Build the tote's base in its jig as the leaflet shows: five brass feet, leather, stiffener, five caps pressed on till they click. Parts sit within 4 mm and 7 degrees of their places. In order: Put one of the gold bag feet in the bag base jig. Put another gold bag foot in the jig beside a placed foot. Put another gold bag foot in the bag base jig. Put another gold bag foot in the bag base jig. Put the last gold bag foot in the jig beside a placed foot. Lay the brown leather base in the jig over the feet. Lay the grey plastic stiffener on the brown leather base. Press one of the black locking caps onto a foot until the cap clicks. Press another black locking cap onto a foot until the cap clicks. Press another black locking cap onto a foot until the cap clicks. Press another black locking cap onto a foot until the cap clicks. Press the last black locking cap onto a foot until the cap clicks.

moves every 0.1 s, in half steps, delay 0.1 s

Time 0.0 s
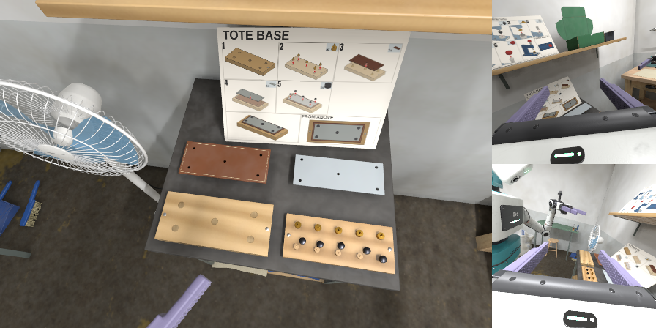C565 R601592215402507516515491598128e659636148 L498569239563507578577507437128e429633172

hold
B504500504
B515500513
B530501525
B543501537
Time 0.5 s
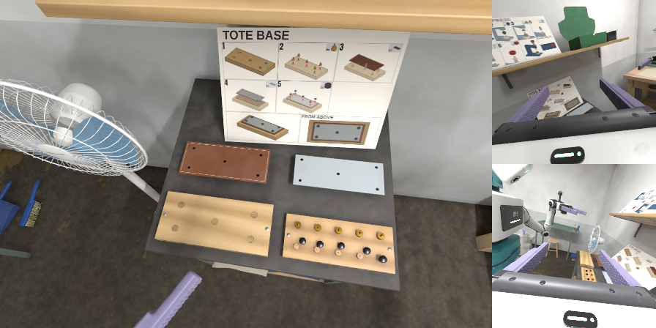C565 R598592221401507513513491599128e658636152 L494569241560507579579507439128e428633172

R496502507 L497504506 B553502545
B558503549
B558503549
L497500500 B554502546
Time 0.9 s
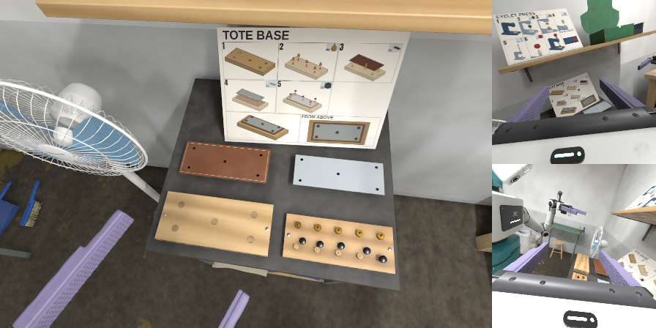C565 R580592252400507499499491600128e650636189 L474569258549507587587507451128e419633179

B546502540
B534501531
B520500519
R505498494 L504498496 B507500506
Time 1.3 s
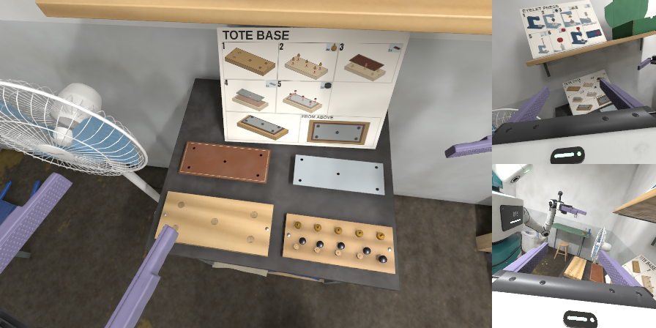C565 R562592275401507488487492599128e638636224 L457570269539507592592507460128e410633185

hold
hold
hold
hold
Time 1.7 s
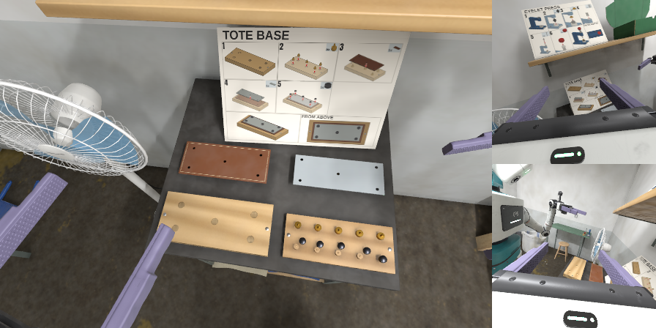C565 R563592275401507488487491599128e637636226 L457569269539507592592507461128e410633185

hold
hold
R493510502500502497460
R483522503498504493460
R469538507497508489460
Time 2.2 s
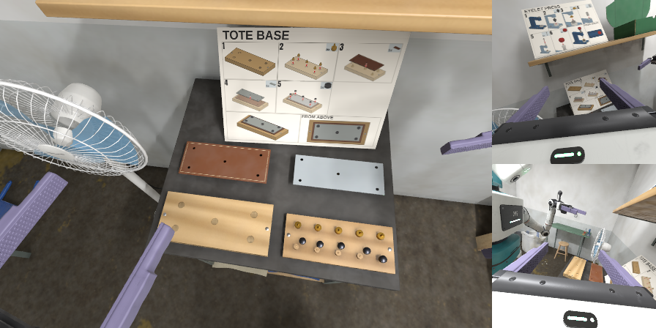C565 R563592275401507488488491599128e637636226 L457569269539507592592507461128e410633185

R456554508497512483500
R447570510495516479460
R440580512494518478460
R438584513495518476460
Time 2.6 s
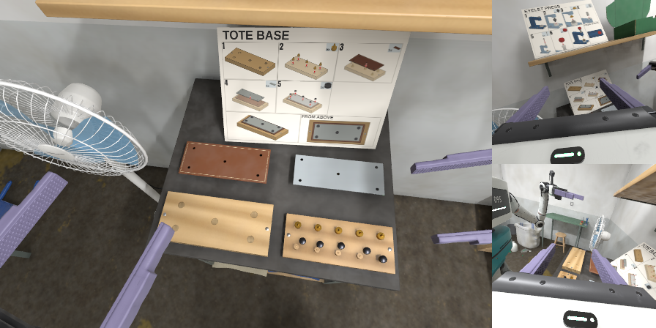C565 R553604277402519496496496600085e638637223 L457569269539507592592507461128e410633185

R438584513495518476464
R438582513495518476500
R438582513494518475500
R438582513494518475500
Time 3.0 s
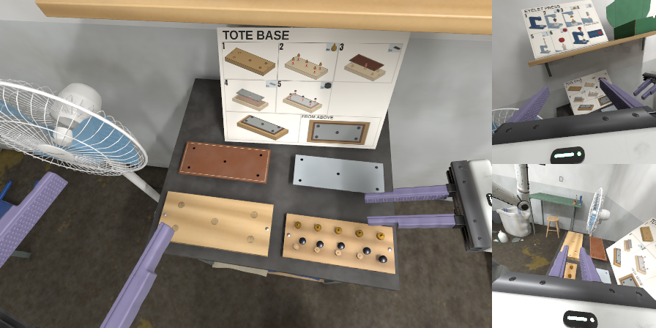C565 R539623280407537508508499600028e639636222 L457569269539507592592507461128e410633185

R441582513495520476500e481500532
R445580512495520473500e469512536
R449574510495520473500e456518541
R464558510495518476500
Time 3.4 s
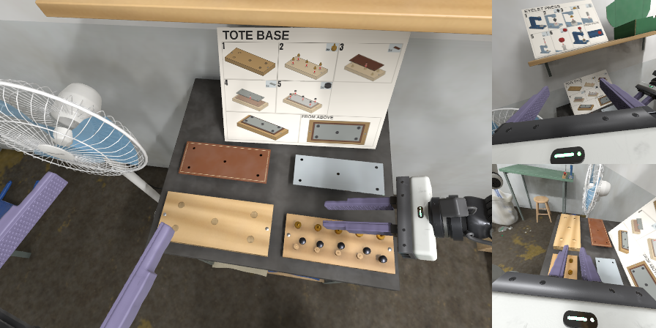C565 R526641282418554518522501598028e635636228 L457569269539507592592507461128e410633186

R475542506495514482500
R478538506497510489500
R476542505498506493500
R479546502
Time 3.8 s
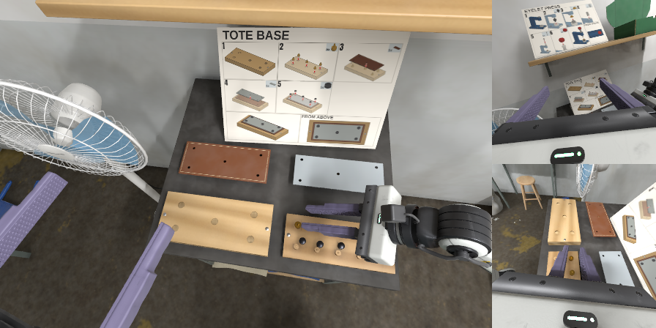C565 R519652284428566524532500595028e627640235 L457569269539507592592507461128e410633185

R482548502
R490540502
R496528502
R500516500
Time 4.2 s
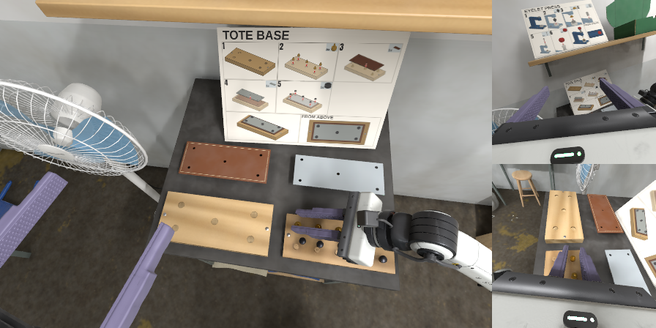C565 R515661284430567525533500594028e623644233 L457569269539507592592507461128e410633185

R500504500
hold
hold
hold
R500508500
